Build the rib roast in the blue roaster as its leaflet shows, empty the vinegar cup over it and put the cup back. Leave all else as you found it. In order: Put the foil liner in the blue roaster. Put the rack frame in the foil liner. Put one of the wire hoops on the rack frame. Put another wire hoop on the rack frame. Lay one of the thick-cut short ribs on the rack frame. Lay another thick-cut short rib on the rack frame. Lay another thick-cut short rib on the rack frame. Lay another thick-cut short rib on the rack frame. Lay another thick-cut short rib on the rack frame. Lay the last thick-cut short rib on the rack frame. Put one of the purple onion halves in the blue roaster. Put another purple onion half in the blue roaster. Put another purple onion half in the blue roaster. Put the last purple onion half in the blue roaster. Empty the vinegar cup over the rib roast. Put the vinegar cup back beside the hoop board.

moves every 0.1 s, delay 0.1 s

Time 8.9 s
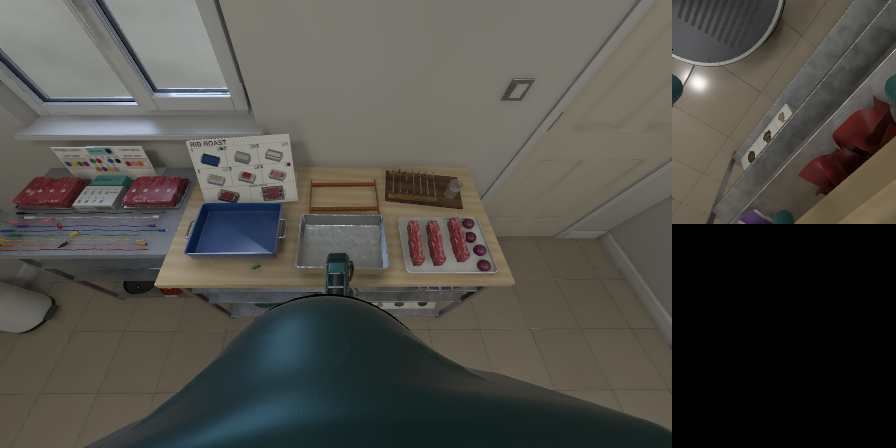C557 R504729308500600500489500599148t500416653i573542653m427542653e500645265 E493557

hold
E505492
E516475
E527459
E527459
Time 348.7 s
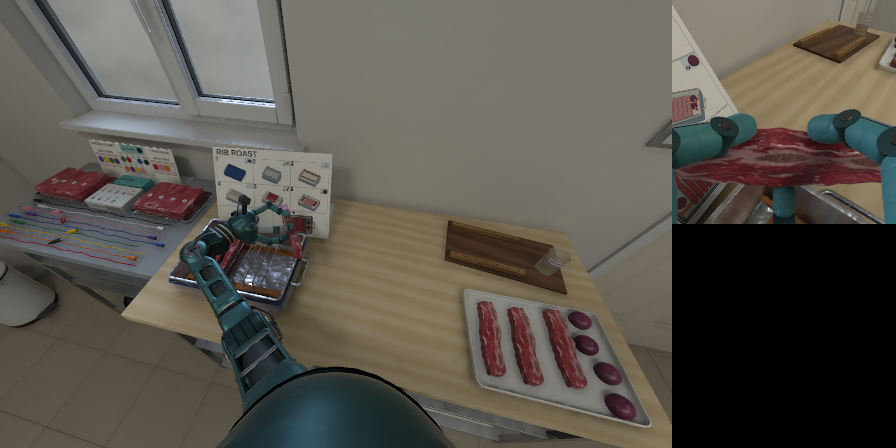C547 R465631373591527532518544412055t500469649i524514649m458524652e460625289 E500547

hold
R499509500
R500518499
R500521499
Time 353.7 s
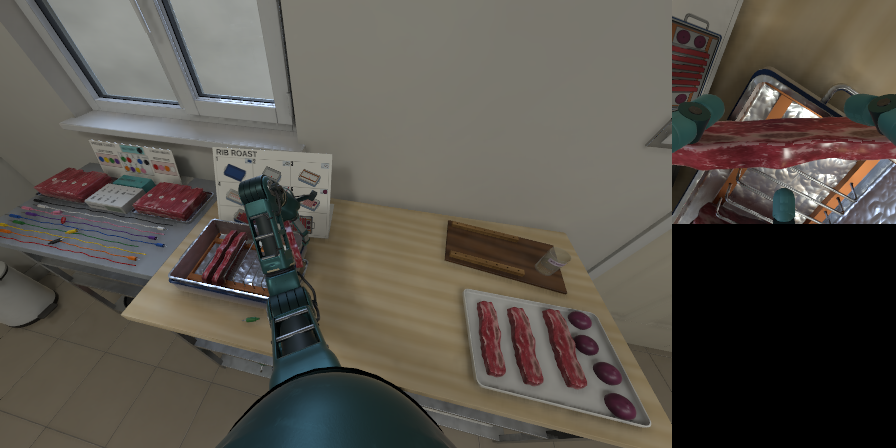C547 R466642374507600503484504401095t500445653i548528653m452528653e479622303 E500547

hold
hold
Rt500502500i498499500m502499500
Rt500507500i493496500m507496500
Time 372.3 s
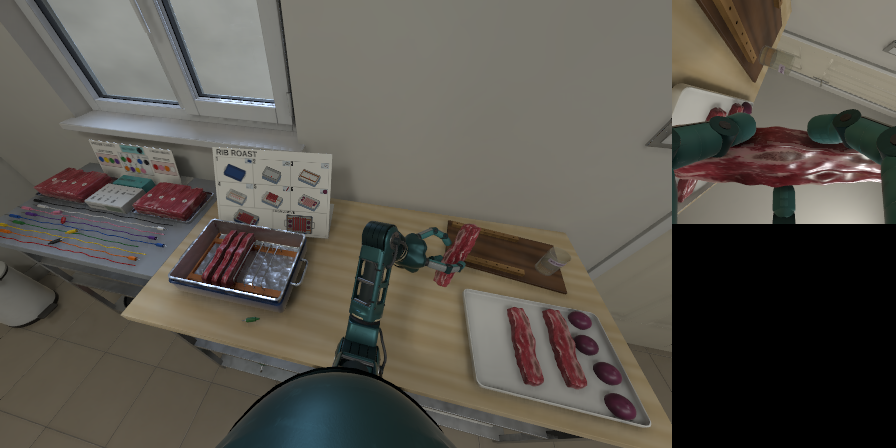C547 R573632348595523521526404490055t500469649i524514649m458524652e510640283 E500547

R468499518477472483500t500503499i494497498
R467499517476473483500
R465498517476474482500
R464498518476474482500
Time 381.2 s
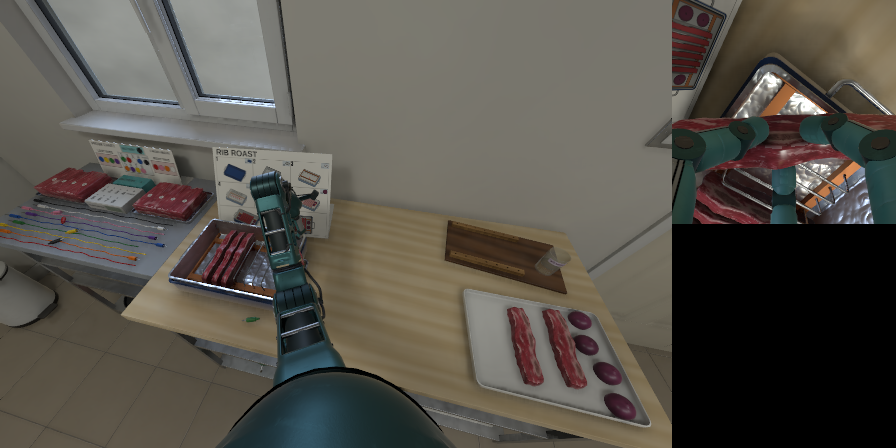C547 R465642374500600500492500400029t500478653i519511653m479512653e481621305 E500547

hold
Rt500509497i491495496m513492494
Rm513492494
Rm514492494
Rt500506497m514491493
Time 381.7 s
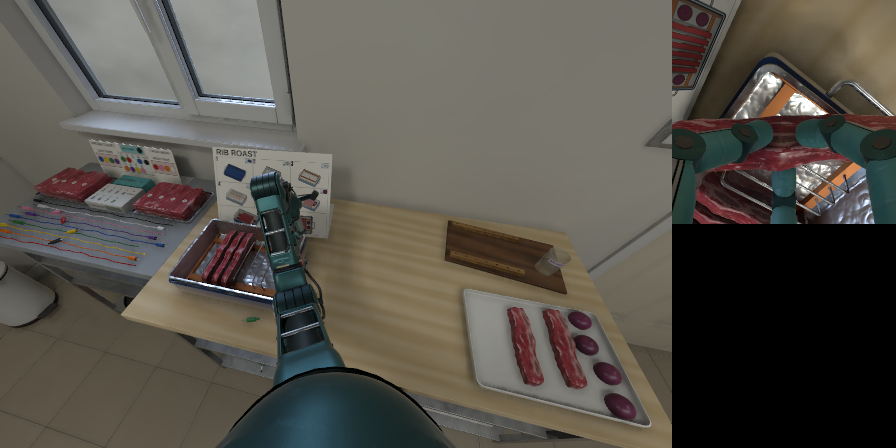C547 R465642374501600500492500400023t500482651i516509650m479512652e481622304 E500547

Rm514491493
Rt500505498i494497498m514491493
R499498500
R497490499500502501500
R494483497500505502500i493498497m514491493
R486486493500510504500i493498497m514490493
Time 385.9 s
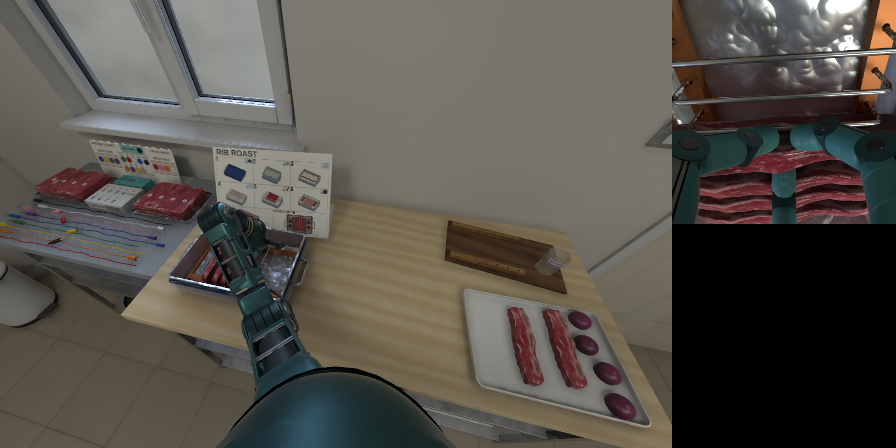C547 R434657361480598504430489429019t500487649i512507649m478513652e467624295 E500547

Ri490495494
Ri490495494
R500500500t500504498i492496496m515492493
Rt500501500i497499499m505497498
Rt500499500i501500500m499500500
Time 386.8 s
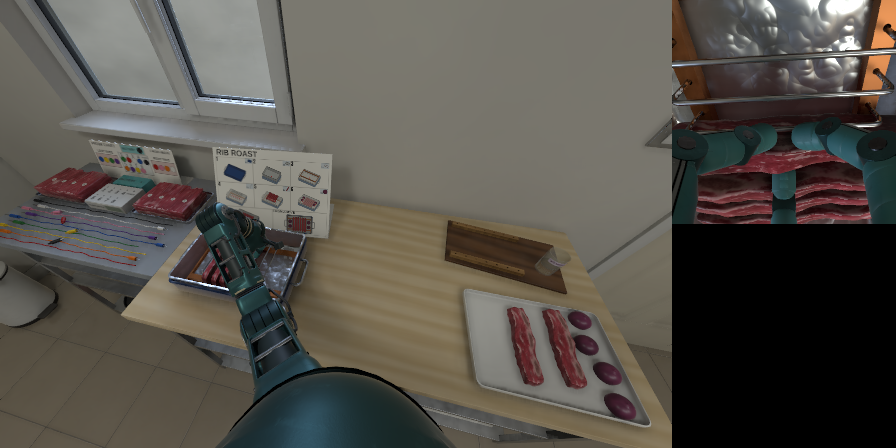C547 R434657361481598505430490429023t500485649i514508649m475514653e467624295 E500547

Ri503502500m499501499
Ri502501500
hold
Rm498501500
Ri499500500
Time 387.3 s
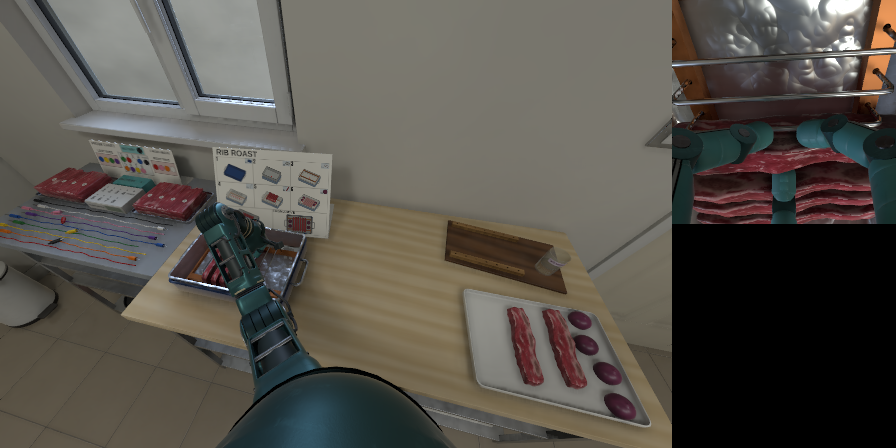C547 R434657361481598505430490429028t500482649i517510649m475515652e467624295 E500547

R500499500
R500497500
R501495500
R502491499
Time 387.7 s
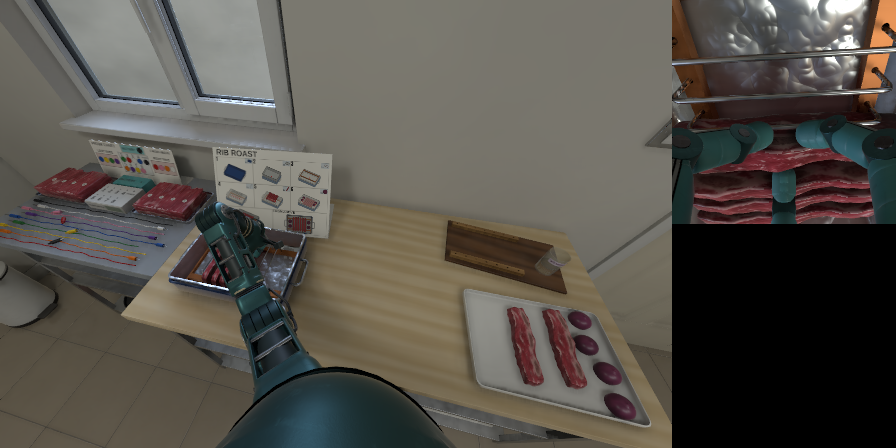C547 R434656361481598505430490429028t500482649i516509649m474515652e467624295 E500547

R503487499
R503484500
R503484499t500498501i502501501m501499501
R502490499t500495502i504502502m502499500
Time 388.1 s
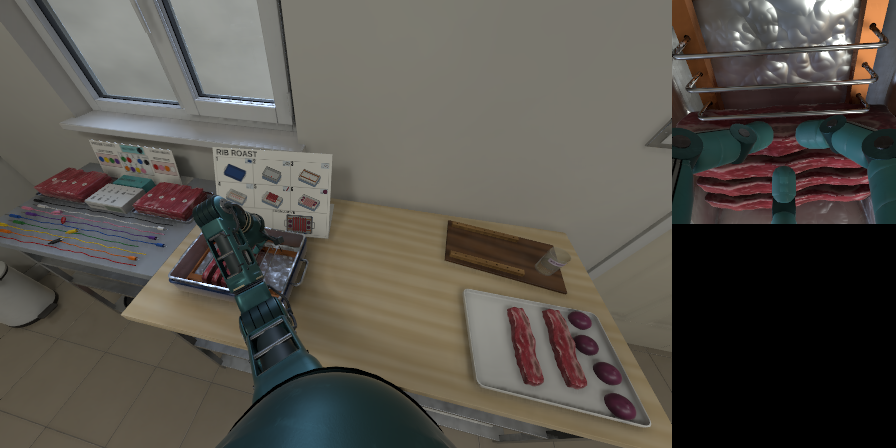C547 R435651361481598505430490429028t500482649i516509649m473515652e466623296 E500547

Rt500493502i505503502m504498500
Rt500494502i505503502
hold
R502499501500501501500t500495501i505503501m498501500
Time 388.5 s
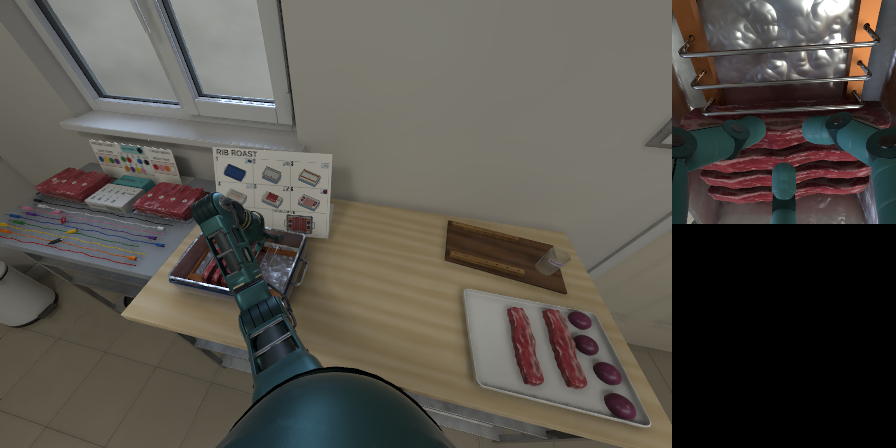C547 R436649361481598505430490429034t500475652i521512651m476514652e466622297 E500547

R511491500503507505500t500490501i509505501m493504500
R523485499506516510500t500485500i513507500m488507500
R536489499510526516500t500483500i515509500m485509500
R546497499513533521500t500482500i516509500m484509500
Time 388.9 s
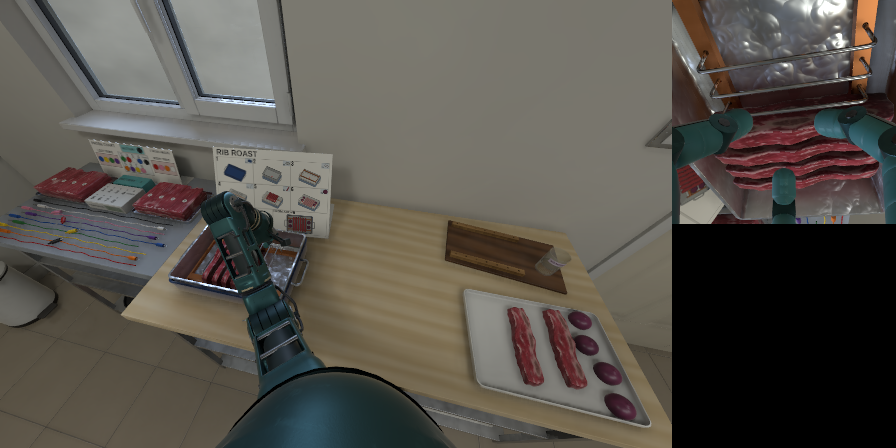C547 R442645361472595515421486441056t500463652i531518652m469518652e470625296 E500547

R551502498514536523500t500486500i513507500m487507500
R552502498513537523500t500492500
R552502497512537523500
R552502497512537523500
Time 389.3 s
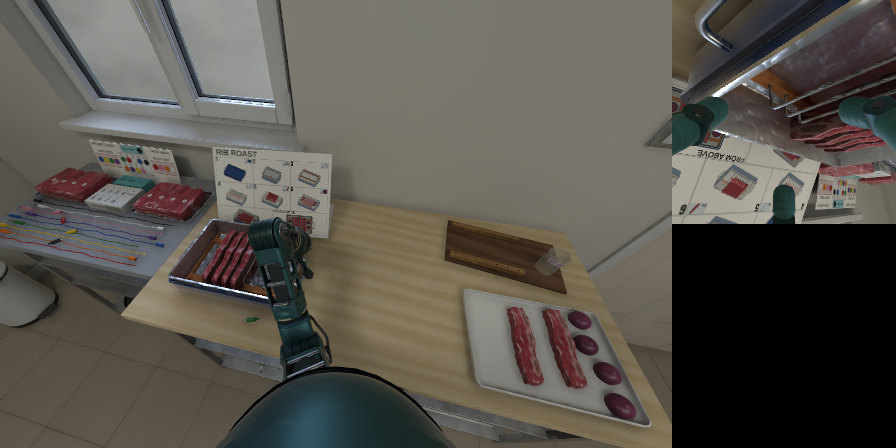C547 R463645361461576551408464483088t500447652i545526652m455526653e485638285 E500547

R552502496511538522500
R552502495510538522500
R553501495510537522500
R553501494510536521500
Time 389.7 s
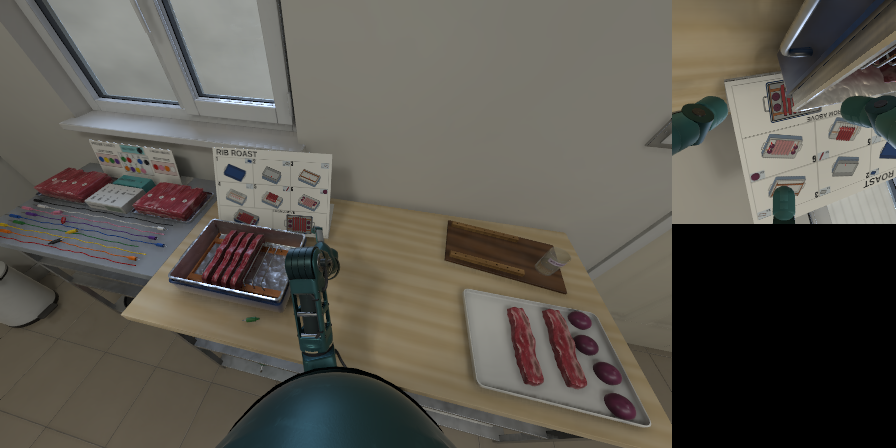C547 R486645360476554581428435522089t500447652i546527652m454527652e495646271 E500547

R552501493509537520500
R551501491509537520500
R551501490509536520500
R551501489508536519500
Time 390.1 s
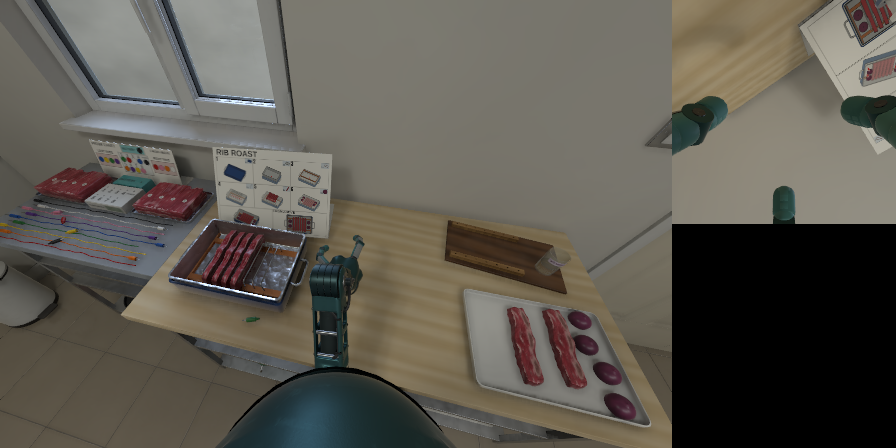C547 R510645357510539591469414540090t500447652i546527652m454527652e500649261 E500547

R551500488508536519500
R550500487508536518500
R550500486508536518500
R550499485509537518500
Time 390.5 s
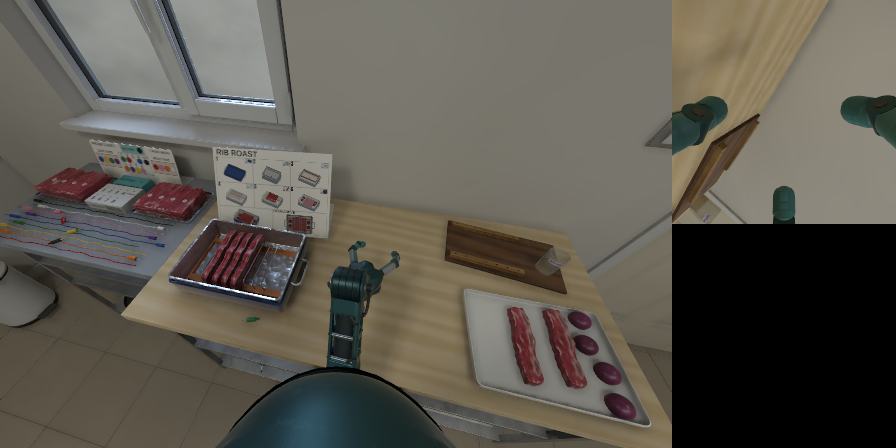C547 R533645352546537581515407533090t500447652i546527652m454527652e502649259 E500547

R550499484510537518500
R549500483510537518500
R549500481510538518500
R549499480510538518500
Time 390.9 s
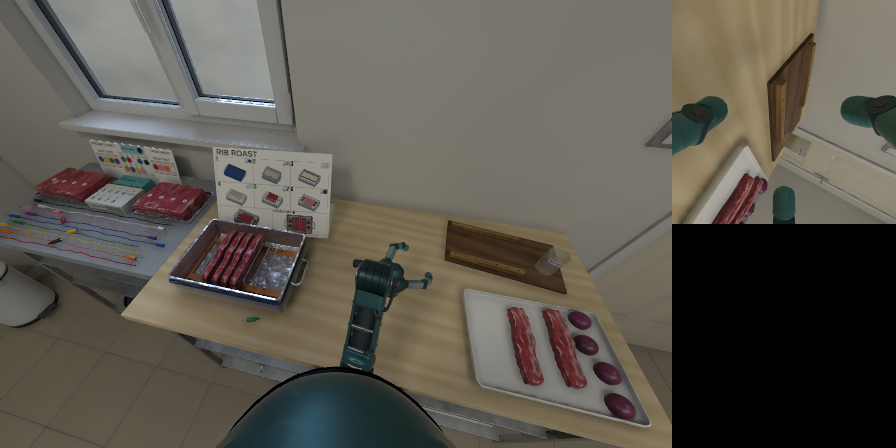C547 R555645344573543553551414501090t500447652i546527652m454527652e507648264 E500547

R549499479511539518500
R549499478512540519500
R547498478512539519500
R547498478512540518500
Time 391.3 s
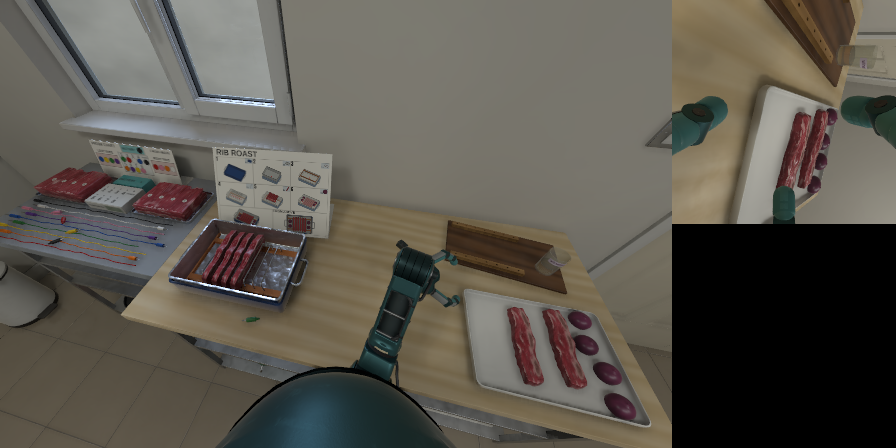C547 R576645333579559516559434455090t500447652i546527652m454527652e516644272 E500547

R546498477512540518500
R545498477513540519500
R544499477513539519500
R543499477514539518500
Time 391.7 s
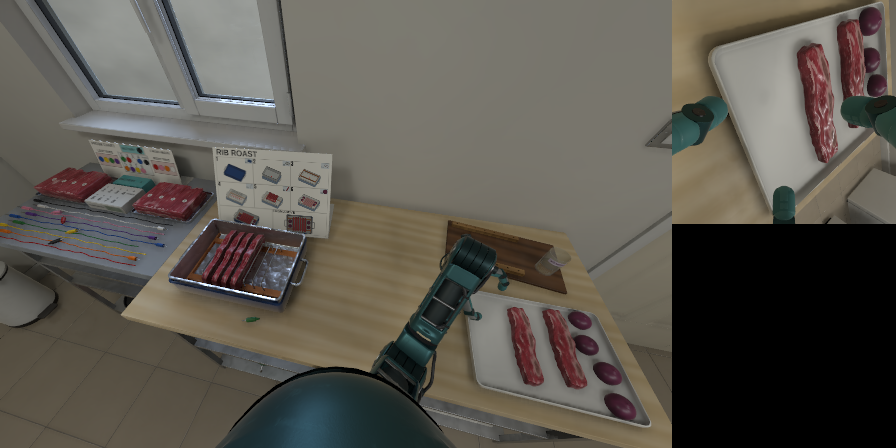C547 R595645323559579486535460415090t500447652i546527652m454527652e531637279 E500547

R542499477514539518500
R542498478515539519500
R541498479515539519500
R540499479516539518500
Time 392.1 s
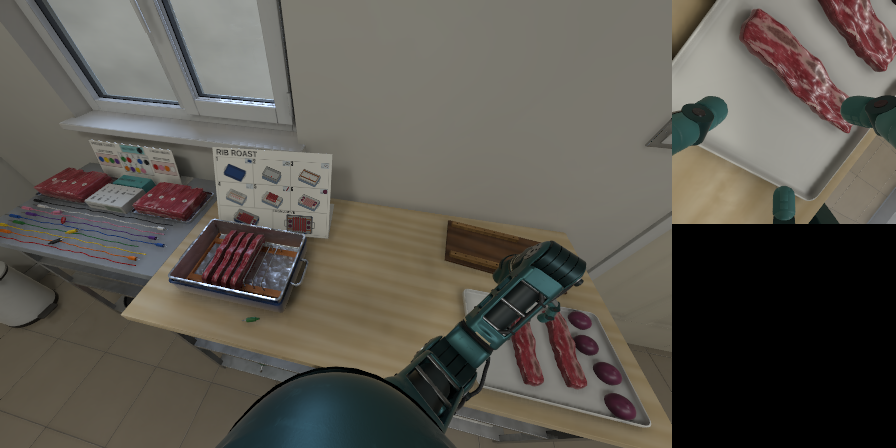C547 R613645313523595480487483402090t500447652i546527652m454527652e550626278 E500547

R539501479516538517500
R536504480515535516500
R526513486510525511500
R514520492506515506500
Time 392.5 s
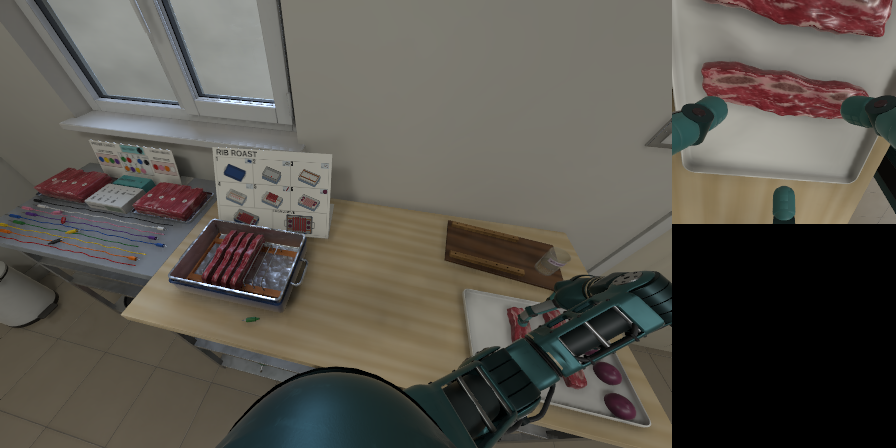C547 R628646305491600498441493420090t500447652i546527652m454527652e565615271 E500547

R505516498503506502500
hold
hold
R499500500
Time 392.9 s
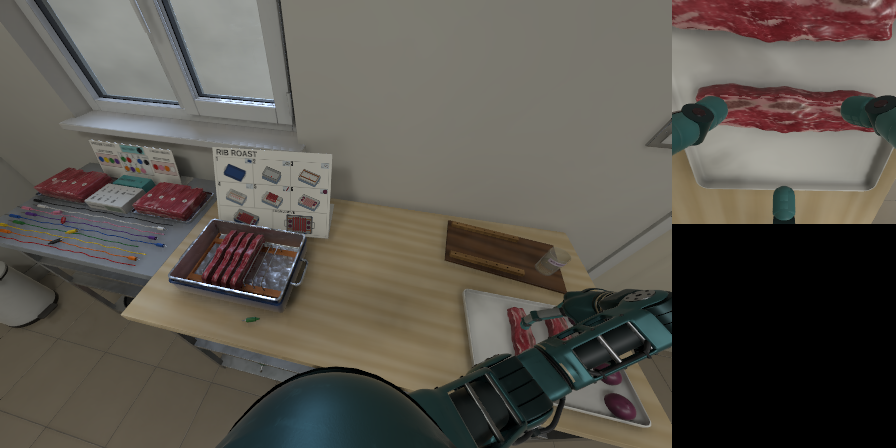C547 R630651304487599503434494425090t500447652i546527652m454527652e567614268 E500547

R499502500
R499511499
R499521497
R499524497
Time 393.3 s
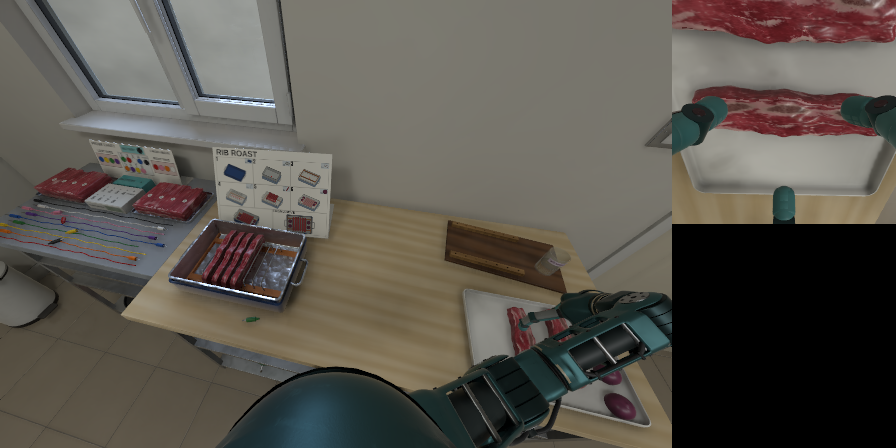C547 R630655304487599503435494425090t500447652i546527652m454527652e566615267 E500547

R500522498
R500518499
R499517499499500499500
R500516499
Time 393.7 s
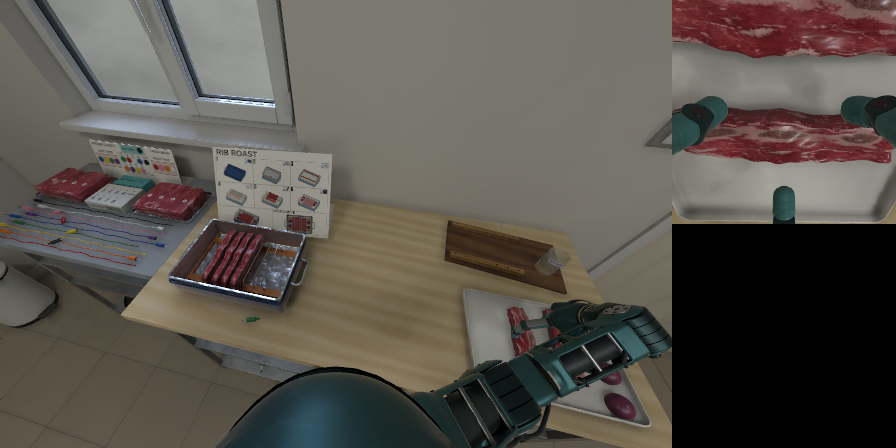C547 R630664303487599502435494425090t500447652i546527652m454527652e565617266 E500547

R500515500
R500509500
hold
hold
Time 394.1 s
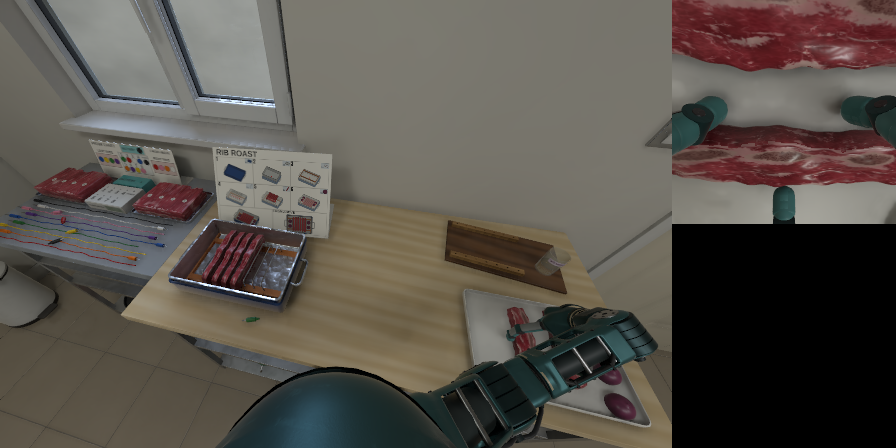C547 R630669303488599502435493425090t500447652i546527652m454527652e563619266 E500547

hold
Rt500503500i497498500m502499500
Rt500509500i493496500m507496500
Rt500512500i489494500m510494500
Rt500512500i490494500m502499500
Rt500502500i497498500m503498500
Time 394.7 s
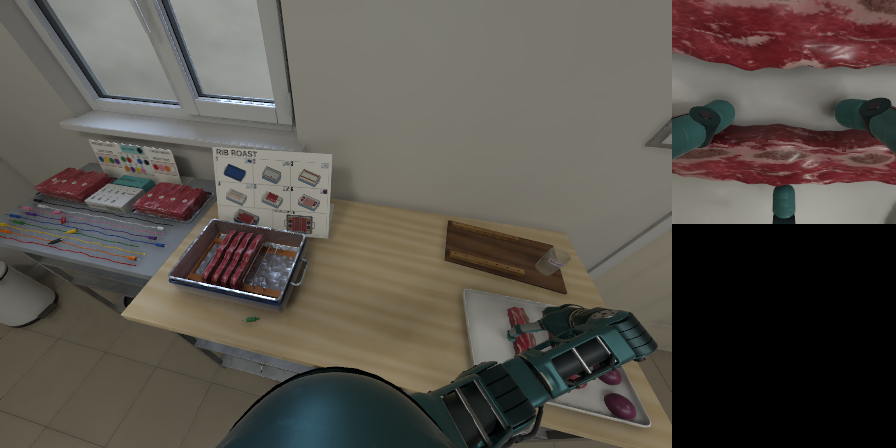C547 R630669303488599502435493425077t500454653i540523652m458524653e563619266 E500547

Rt500513497i485491496m519489496
Rt500524492i472484488m535480488
Rt500531488i465480482m541476481
Ri470483484
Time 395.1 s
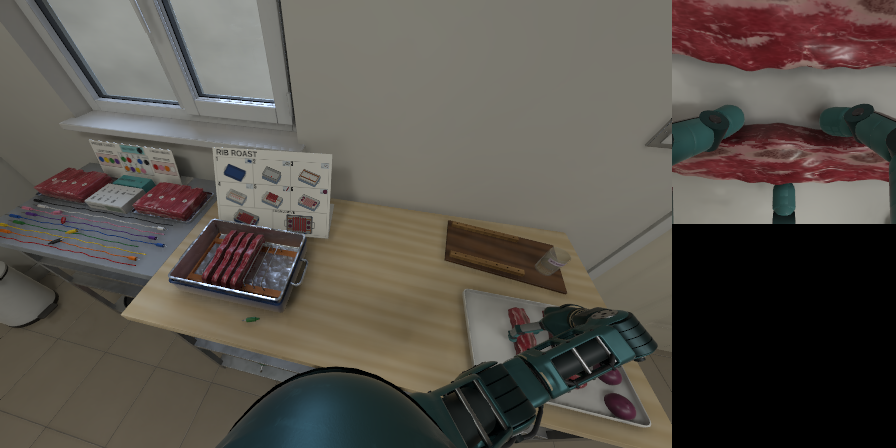C547 R630669303488599502435494425063t500462651i530517651m459523653e563619266 E500547

Rt500516493i479488489m538478484
Rt500507497i487492494m533481488
Rt500504499i491495496m529483491
Rt500502500i494496498m526485493
R500497500t500500501i496498499m524486494
R500487500i497498499m523487494
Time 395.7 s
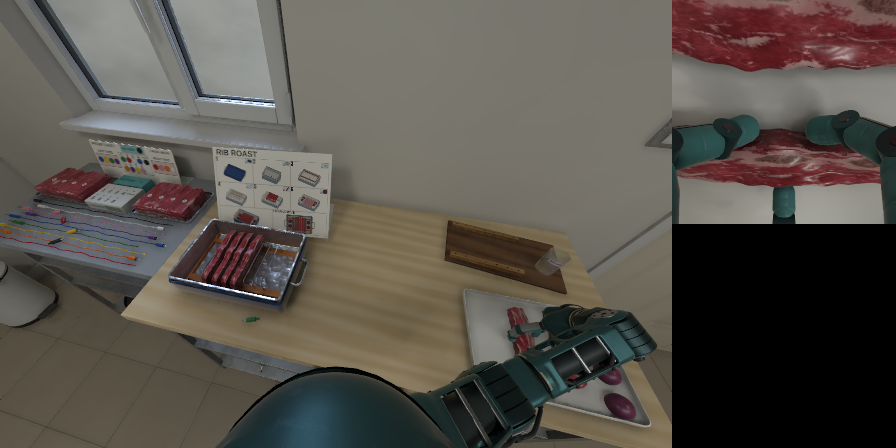C547 R630669303488599502435493425053t500471649i523513648m458525652e563619266 E500547

R500474500t500499500i498499499m522487495
R500461500m521488495
R498454502499498499500t500498500i499500500m519489496
R493454509494489495500m520489496
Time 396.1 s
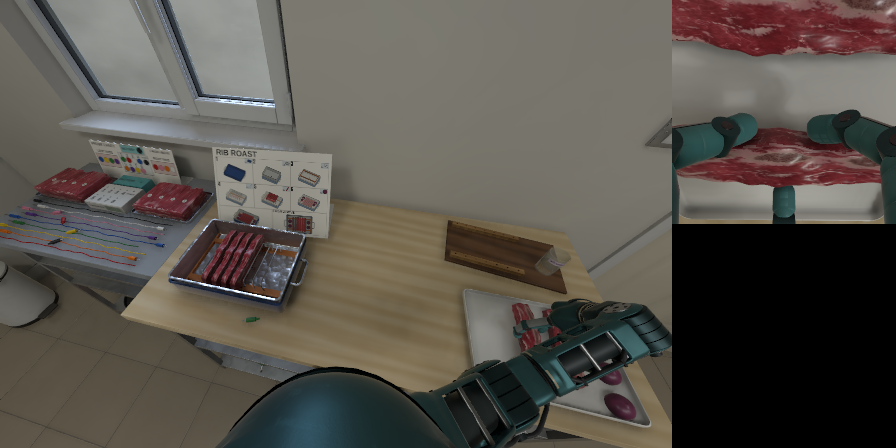C547 R630659303488599502435494425055t500470650i524514649m457525652e564617266 E500547

R486462517489480491500t500499500
R482477523485474488500t500501500i497498499m522488495
R480491525482471486500t500503499i495497498m523487494
R479498526481469485500m524486494
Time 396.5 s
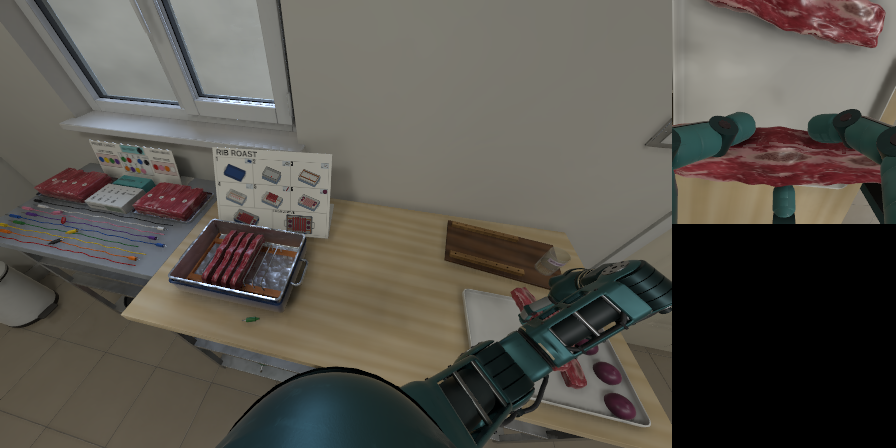C547 R625644308502599487455489412056t500468650i524514649m458525653e563615274 E500547

R479499525482469485500
R478499525482469485500m523487494
R478499525482469485500
R479499524482468484500t500502499i496498498
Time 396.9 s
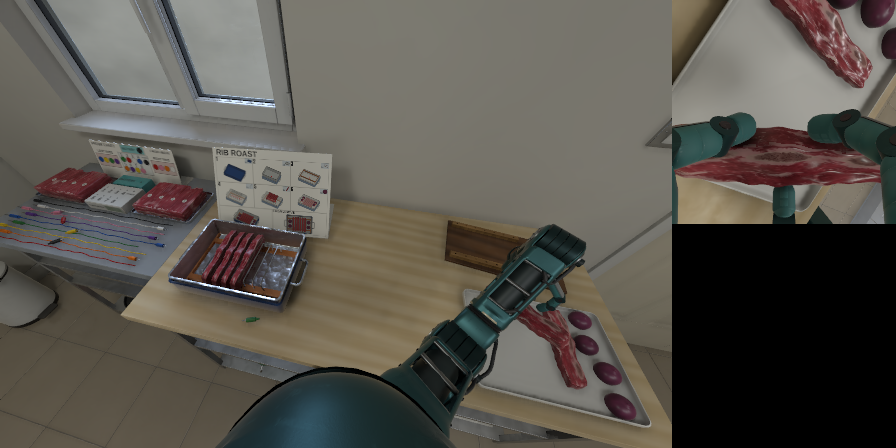C547 R617643319535588469493470405055t500469650i524514649m458525652e551621284 E500547

R478499523482469485500
R477499523481469485500
R477500523481469485500t500503499i495497498m524486494
R475500522481469486500t500504499i494496497m525486493
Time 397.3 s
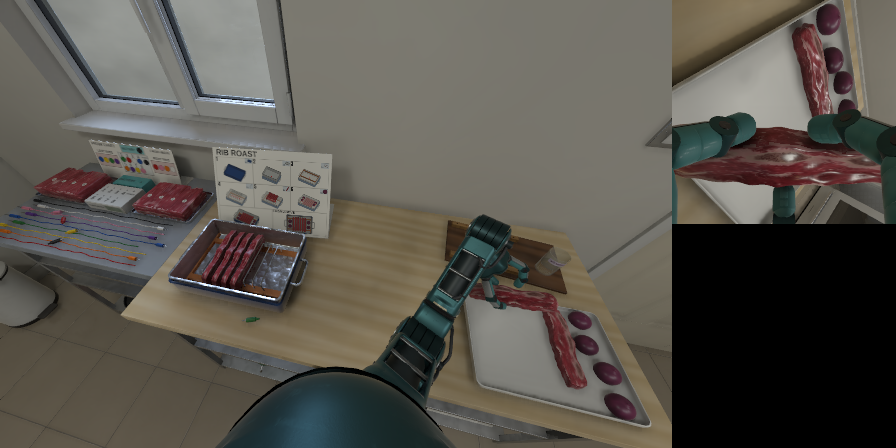C547 R609642329568568473525443422055t500469649i524514649m458525652e538628288 E500547

R474499521480470486500i493496497
R473499520480470485500
R472500520480470485500
R470500520479470485500i494497498
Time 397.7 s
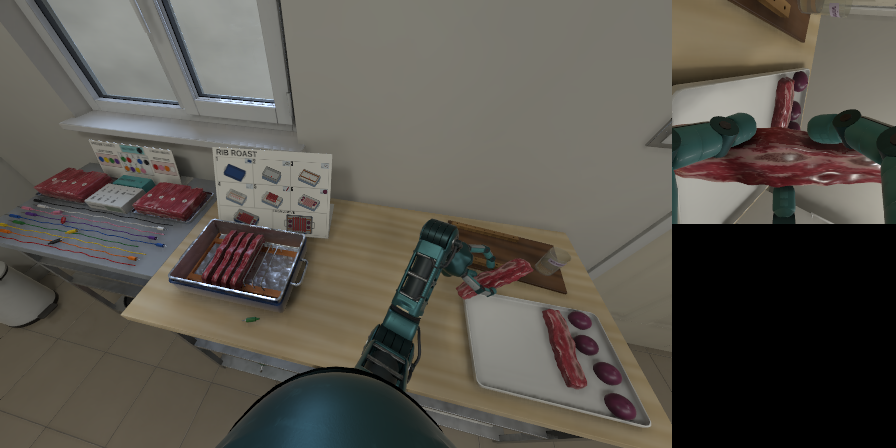C547 R600642337587548489538421452055t500469649i524514649m458524652e525635286 E500547

R469499520478470485500t500503499m524486494
R468499519478471485500
R467499518478472485500
R466499518478472485500i495497498
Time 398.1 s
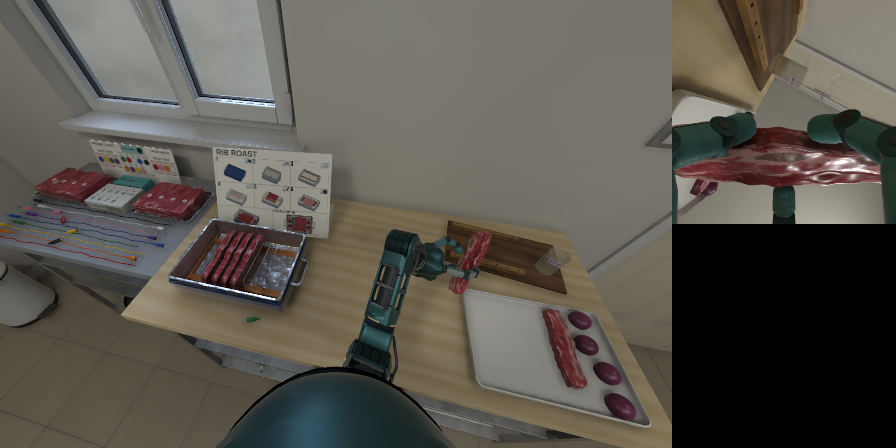C547 R586641348594526523527404502055t500469649i524514649m458524652e515640281 E500547

R465498518477472485500
R463498518477472485500
R462498518477472484500
R461498518477473484500
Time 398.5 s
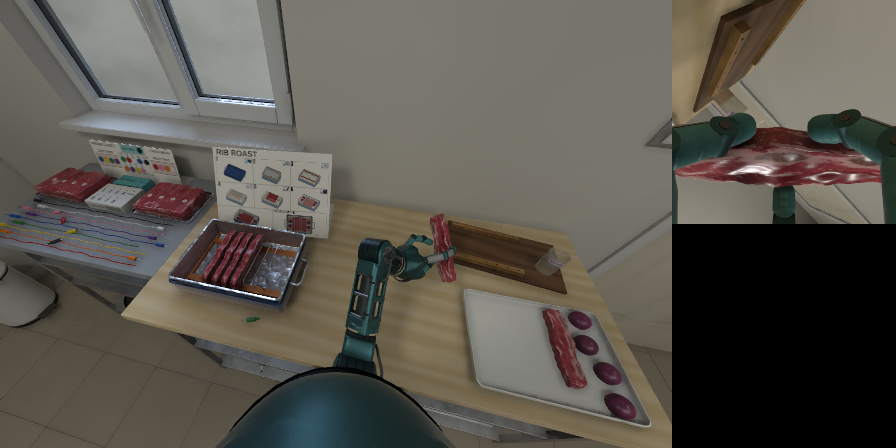C547 R570641357582520553497408539055t500469649i524514649m458524652e508644276 E500547

R460498517476474484500
R459498517476474484500
R459497517475474484500
R460497516475475484500
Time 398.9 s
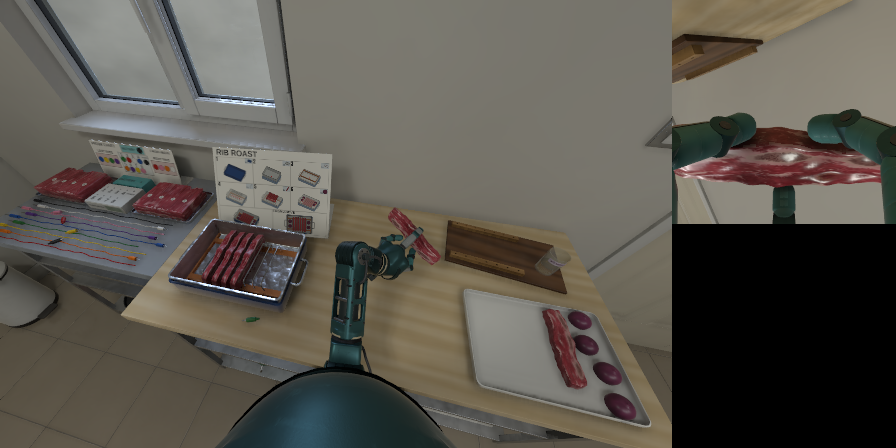C547 R552640365561526575457432559055t500469649i524514649m458524652e504645274 E500547

R460497514474476483500
R460497513474476482500
R460496512474477482500
R461497511473479481500
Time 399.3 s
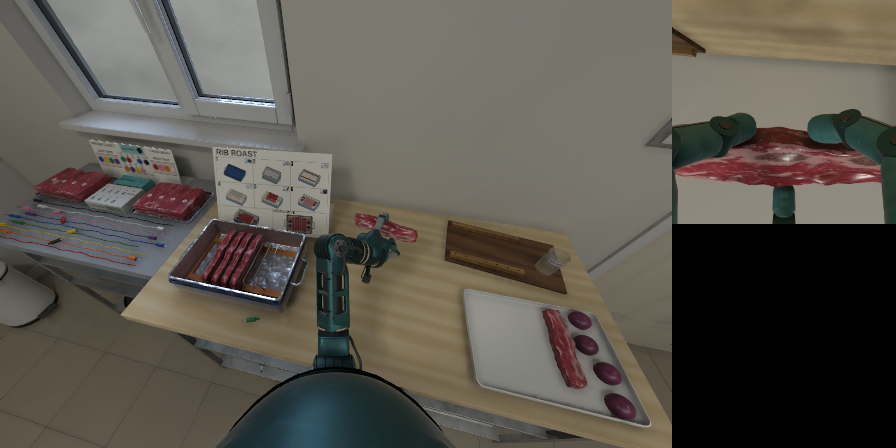C547 R534639371541543580422471556055t500469649i524514649m458524652e499643278 E500547

R461497510474480479500
R461497508474481478500
R462497506475482477500
R462497505475482476500
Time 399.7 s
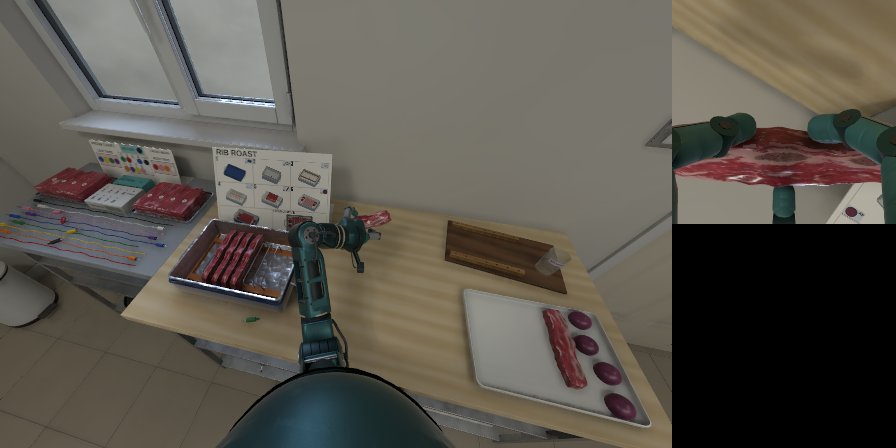C547 R517639375534563570407516532055t500469649i524514649m458524652e492639285 E500547

R463497504476483475500
R464497502476484474500
R464498500476484473500
R465499499477485473500
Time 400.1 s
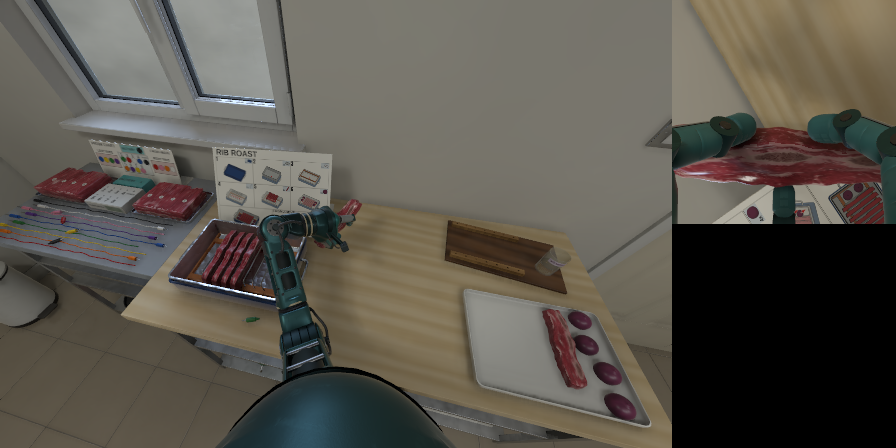C547 R502638377545572554417555495055t500469649i524514649m458524652e483635289 E500547

R466498498478486472500
R467499497478487471500
R467499496478487471500
R467499496478487471500
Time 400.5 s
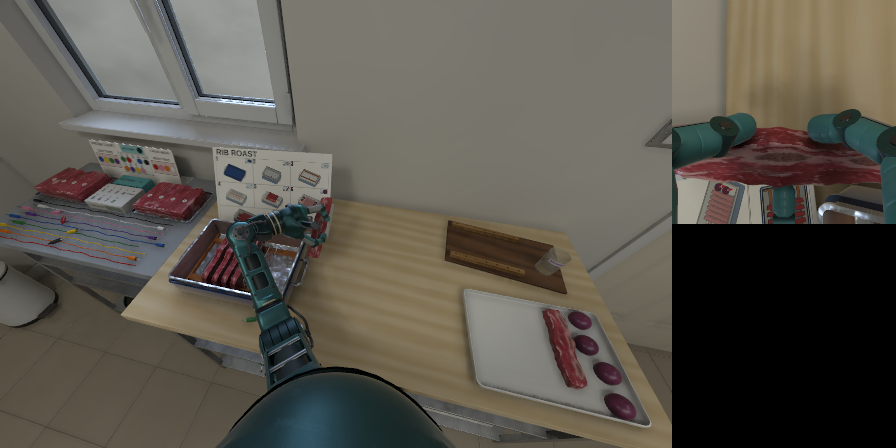C547 R488638376564565541450576458055t500469649i524514649m458524652e474632290 E500547

R467499496478487471500
R467500496478487471500
R468500496478487472500
R472500496481488475500
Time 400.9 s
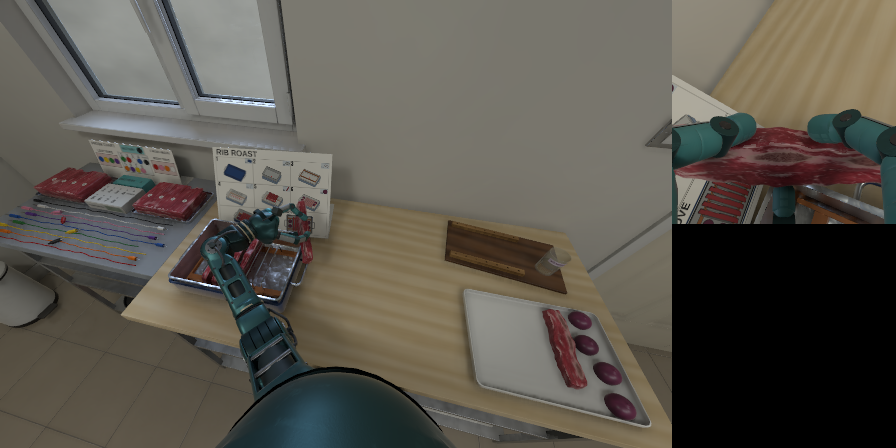C547 R474637374582545536495568427055t500469649i524514649m458524652e466629288 E500547

R477503496484490480500
R487511497490494488500
R494517499496497495500
R499516500
